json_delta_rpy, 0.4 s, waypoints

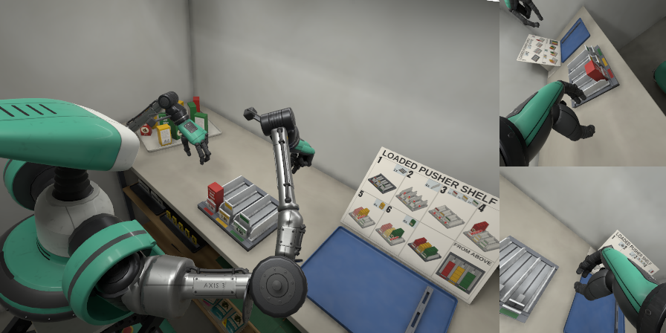R 542 -237 280, -1 1 -100, 100 0 -1, 15, tips 16 32 124, 23 61 126, 7 62 125, -10 40 66, -21 39 60. L 496 138 148, 12 2 -99, -16 99 0, 56, tips 15 -11 124, 24 -83 126, 6 -82 125, -10 -41 66, -21 -39 59. Base. Camera -18 -588 772, 60 53 -60, 70 -72 6

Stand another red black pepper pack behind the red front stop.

{"right": {"position": {"x": -0.2, "y": 0.0, "z": 0.1}, "thumb": {"thumb_x": 0.0, "thumb_y": 0.1, "thumb_z": 0.0}, "index": {"index_x": 0.0, "index_y": -0.1, "index_z": 0.0}, "middle": {"middle_x": 0.0, "middle_y": -0.1, "middle_z": 0.0}, "ring": {"ring_x": 0.0, "ring_y": -0.1, "ring_z": -0.1}, "little": {"little_x": 0.3, "little_y": 0.1, "little_z": -0.7}}, "left": {"position": {"x": 23.6, "y": 146.5, "z": -2.5}, "rotation": {"roll": 0.5, "pitch": -3.8, "yaw": 10.8}, "thumb": {"thumb_x": 0.1, "thumb_y": 0.3, "thumb_z": 0.0}, "index": {"index_x": 0.0, "index_y": -0.2, "index_z": 0.0}, "middle": {"middle_x": 0.0, "middle_y": -0.2, "middle_z": 0.0}, "ring": {"ring_x": -0.1, "ring_y": 0.2, "ring_z": -0.5}, "little": {"little_x": 0.5, "little_y": -0.3, "little_z": -0.8}}, "base": {"forward": 0.1, "left": 0.2, "turn_left": 0.0}}
